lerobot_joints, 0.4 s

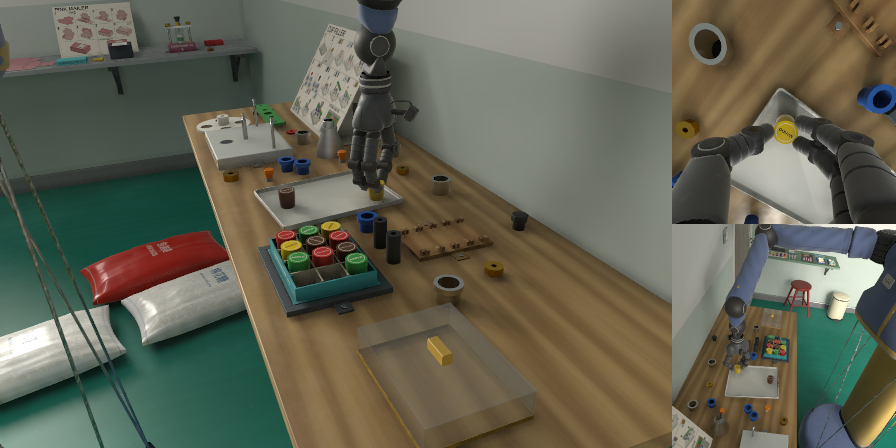R joints 86 30 -116 94 -62 -6 -46, 750 -152 49, 0 0 -100, -94 -35 0, 24, tips 0 -24 177, 15 23 179, -15 23 178. Torso joints 882. Camera 92 -931 460, 52 73 -45, 80 -59 -4
{"j1.pos": 85.8, "j2.pos": 29.7, "j3.pos": -116.3, "j4.pos": 94.4, "j5.pos": -61.9, "j6.pos": -6.2, "j7.pos": -46.4, "grip.pos": 16, "thumb_x.pos": 0.0, "thumb_y.pos": -24.1, "thumb_z.pos": 177.0, "index_x.pos": 15.2, "index_y.pos": 22.9, "index_z.pos": 178.5, "middle_x.pos": -15.2, "middle_y.pos": 22.8, "middle_z.pos": 178.4, "t1.pos": 881.6}

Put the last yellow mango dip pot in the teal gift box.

{"j1.pos": 87.9, "j2.pos": 30.7, "j3.pos": -115.2, "j4.pos": 96.6, "j5.pos": -64.0, "j6.pos": -5.2, "j7.pos": -45.3, "grip.pos": 6, "thumb_x.pos": 0.0, "thumb_y.pos": -18.0, "thumb_z.pos": 175.1, "index_x.pos": 15.2, "index_y.pos": 18.5, "index_z.pos": 177.0, "middle_x.pos": -15.2, "middle_y.pos": 19.2, "middle_z.pos": 177.0, "t1.pos": 881.7}
